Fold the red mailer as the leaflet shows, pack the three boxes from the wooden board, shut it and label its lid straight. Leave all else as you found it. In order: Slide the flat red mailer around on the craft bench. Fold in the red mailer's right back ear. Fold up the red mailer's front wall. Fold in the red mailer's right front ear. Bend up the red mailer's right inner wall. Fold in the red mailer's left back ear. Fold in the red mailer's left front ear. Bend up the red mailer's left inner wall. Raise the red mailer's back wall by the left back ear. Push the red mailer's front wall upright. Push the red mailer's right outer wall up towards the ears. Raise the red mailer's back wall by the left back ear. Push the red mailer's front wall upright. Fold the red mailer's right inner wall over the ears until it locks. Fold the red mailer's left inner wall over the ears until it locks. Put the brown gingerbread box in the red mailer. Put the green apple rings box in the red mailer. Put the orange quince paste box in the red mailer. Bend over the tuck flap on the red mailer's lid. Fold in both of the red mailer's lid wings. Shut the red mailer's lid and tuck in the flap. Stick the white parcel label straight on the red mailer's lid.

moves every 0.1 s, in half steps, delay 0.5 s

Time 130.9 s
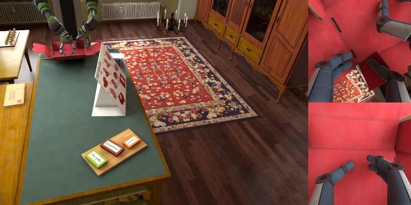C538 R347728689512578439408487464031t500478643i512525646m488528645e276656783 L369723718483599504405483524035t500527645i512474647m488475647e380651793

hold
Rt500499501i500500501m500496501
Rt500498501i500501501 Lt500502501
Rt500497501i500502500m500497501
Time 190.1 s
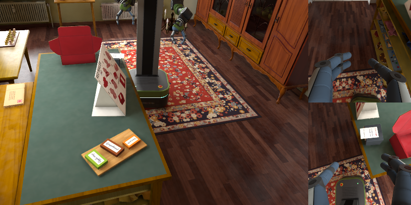C538 R459669718503585447400500493100t500441645i512558646m488558647e458656824 L563691690508575434400502490040t500529645i512472647m488472647e564657814

hold
hold
B502501499
B506503498
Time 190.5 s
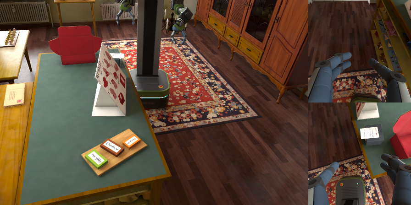C538 R458669718504585447400500493100t500441645i512558646m488558647e457656824 L562691690508575434400502490040t500529645i512472647m488472647e564657814

B510506497
B513508496
B516510495
B520512495
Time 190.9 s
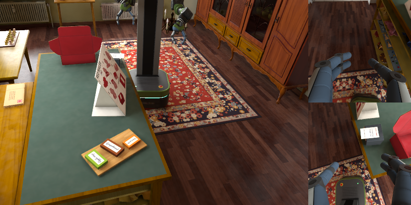C538 R459669718504585447400500493100t500441645i512558646m488558647e457656824 L562691690508575434400502490040t500529645i512472647m488472647e564657814

B523514494
B526515492
B529517491
B533519490
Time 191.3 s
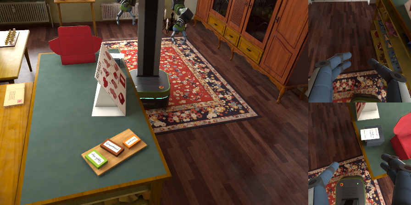C538 R460669715503585447400500494100t500441645i512558646m488558647e461656820 L563691686507575434400502491040t500529645i512472647m488472647e568657808

B536522490
B539523488
B541525488
B544526487
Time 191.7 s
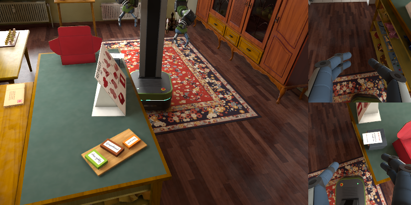C538 R464669708502585447400500496100t500441645i512558646m488558647e465656813 L567691677506575434400502493040t500529645i512472647m488472647e572657801

B547528486
B550529485
B552530485
B554532484
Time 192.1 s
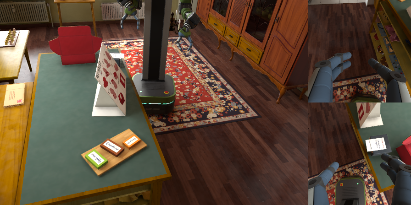C538 R470669693500585447400500499100t500441645i512558646m488558647e477656797 L572691659504575433400502497040t500529645i512472647m488472647e583657780

B556533483
B558534482
B560535482
B562537482
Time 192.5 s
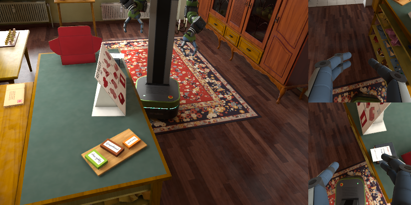C538 R477669678499585447400500503100t500441645i512558646m488558647e485656784 L577690641501575433400502500040t500529645i512472647m488472647e591657763

B564537482
B565538481
B566538480
B567539480
